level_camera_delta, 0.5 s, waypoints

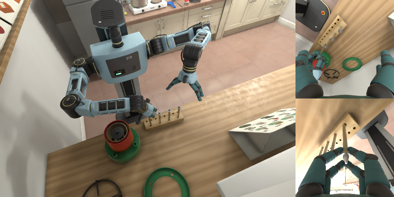R -52 751 500, 21 90 38, -88 0 48, 6, tips 18 -9 130, 19 13 131, -19 5 130, -19 -5 130. L 134 610 513, -9 98 -17, 87 0 -49, 112, tips 19 85 120, 19 -85 120, -19 -85 120, -19 85 120. Base. Camera 1650, -7 78 62, 100 9 0

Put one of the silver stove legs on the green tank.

R490450420500500500494t500516492i500474486m500479487r500521487 L499499500501501500500i500500500m500500500r500500500 B500500500
